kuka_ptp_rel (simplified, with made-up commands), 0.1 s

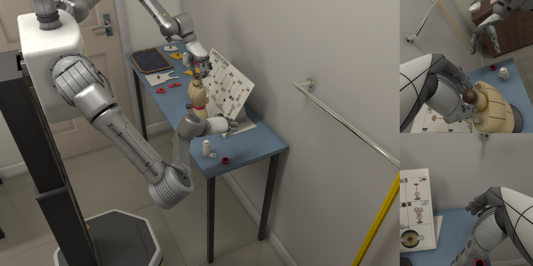R joints 25 47 -66 112 -18 -50 128, 593 -122 988, 34 56 -76, 92 -36 15, 100, tips 9 -7 134, 24 109 135, 7 109 135, -11 110 131. L joints 90 61 -105 116 86 -24 5, 601 117 1115, -1 1 -100, -36 93 1, 29, tips 15 -28 134, 25 -73 135, 7 -73 135, -11 -44 71. Torso joints 911. Base. Camera 45 -1137 1916, 31 70 -64, 91 -42 -1

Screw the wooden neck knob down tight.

L: PTP_REL {A1 -4.65, A2 0.49, A3 4.20, A4 1.95, A5 -12.31, A6 -5.86, A7 15.62}
L: GRIP(29.0)
